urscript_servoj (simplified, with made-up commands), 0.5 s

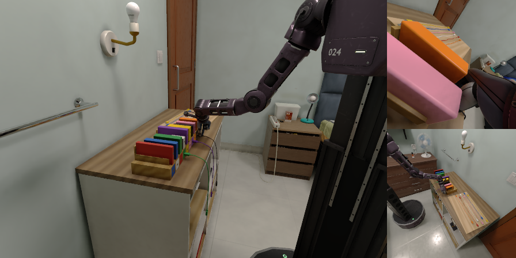R joints 12 19 49 58 -35 -69 84, 265 -582 811, 4 -5 -100, -56 -83 2, 11, tips 13 28 105, 20 51 106, 5 51 105, -8 36 47, -18 35 42. Torso joints 821. Base. Camera 633 376 1214, -30 -89 -34, -95 31 3
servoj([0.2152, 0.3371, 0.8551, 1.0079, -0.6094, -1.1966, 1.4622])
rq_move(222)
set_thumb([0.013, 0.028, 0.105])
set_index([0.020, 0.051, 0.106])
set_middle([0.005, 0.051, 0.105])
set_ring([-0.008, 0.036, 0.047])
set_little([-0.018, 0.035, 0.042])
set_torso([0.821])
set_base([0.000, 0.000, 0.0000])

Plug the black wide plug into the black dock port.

servoj([0.2139, 0.3482, 0.8604, 0.9985, -0.6015, -1.1901, 1.4548])
rq_move(255)
set_thumb([0.015, 0.050, 0.096])
set_index([0.018, 0.037, 0.101])
set_middle([0.004, 0.042, 0.101])
set_ring([-0.009, 0.037, 0.047])
set_little([-0.018, 0.036, 0.042])
set_base([0.000, 0.000, 0.0001])
